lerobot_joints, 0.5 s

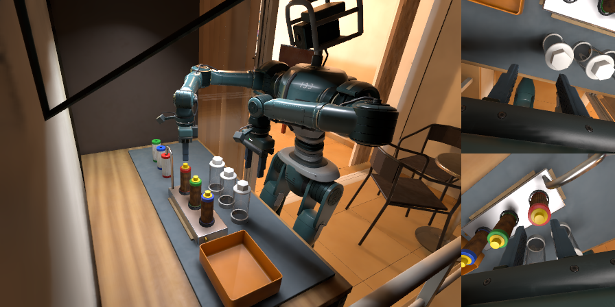R joints 92 27 -95 86 -88 86 -101, 503 -101 214, -1 1 -100, -33 -94 0, 36. L joints 104 43 -102 123 -82 83 -100, 363 139 249, -1 0 -100, 3 -100 0, 56. Torso joints 483. Base. Camera 824 744 671, -47 -77 -44, -87 49 7
{"right_j1.pos": 91.6, "right_j2.pos": 26.6, "right_j3.pos": -95.3, "right_j4.pos": 86.3, "right_j5.pos": -87.7, "right_j6.pos": 85.5, "right_j7.pos": -101.1, "right_grip.pos": 33, "left_j1.pos": 104.2, "left_j2.pos": 43.0, "left_j3.pos": -102.0, "left_j4.pos": 122.7, "left_j5.pos": -82.1, "left_j6.pos": 82.8, "left_j7.pos": -100.2, "left_grip.pos": 51, "t1.pos": 482.7, "forward.pos": 0.0, "left.pos": 0.0, "turn_left.pos": 0.0}

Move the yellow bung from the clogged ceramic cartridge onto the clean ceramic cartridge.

{"right_j1.pos": 87.9, "right_j2.pos": 26.7, "right_j3.pos": -96.9, "right_j4.pos": 85.7, "right_j5.pos": -90.7, "right_j6.pos": 81.7, "right_j7.pos": -101.6, "right_grip.pos": 33, "left_j1.pos": 104.2, "left_j2.pos": 43.0, "left_j3.pos": -102.0, "left_j4.pos": 122.7, "left_j5.pos": -82.1, "left_j6.pos": 82.8, "left_j7.pos": -100.1, "left_grip.pos": 51, "t1.pos": 482.7, "forward.pos": 0.1, "left.pos": -0.1, "turn_left.pos": 0.0}
